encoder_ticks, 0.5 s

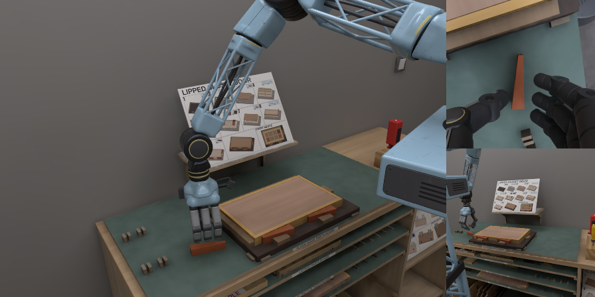R joints 6 68 31 98 -56 33 -86, 666 203 945, -6 2 -100, -82 56 6, 32, tips 0 -29 175, 30 27 178, 0 27 178, -30 27 178. Torso joints 811. Base. Camera -25 807 1610, 64 -65 -40, -72 -69 -5
2112,2826,2397,3168,1413,2425,1067,32,0,-29,175,30,27,178,0,27,178,-30,27,178,811,0,0,2048

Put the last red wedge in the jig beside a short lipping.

2108,2839,2403,3157,1400,2417,1039,32,0,-29,176,30,27,178,0,27,178,-30,27,178,811,0,0,2048
